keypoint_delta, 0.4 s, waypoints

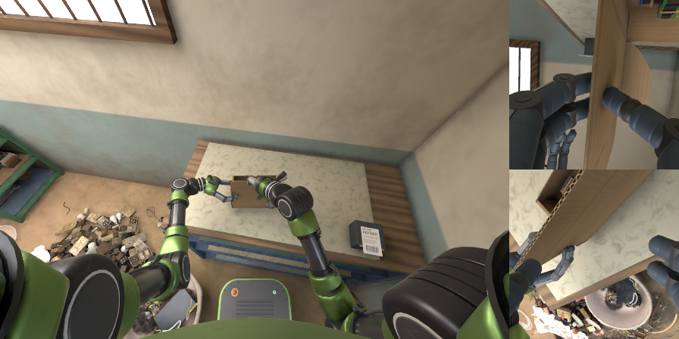R 20 666 341, -17 92 35, 71 36 -60, 89, tips 0 -54 145, 12 53 147, -12 53 147. L -86 799 396, 90 34 -27, 29 -2 96, 1, tips 0 15 143, 12 -4 145, -12 -2 144. Base. Head 0 56. Camera 1820, 0 83 56, 100 0 0

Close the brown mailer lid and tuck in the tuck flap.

R492502500496498502503503497i500500500m500499500 L501504498499502498502502507t500482492i500521488m500517491 B500501500 E501500
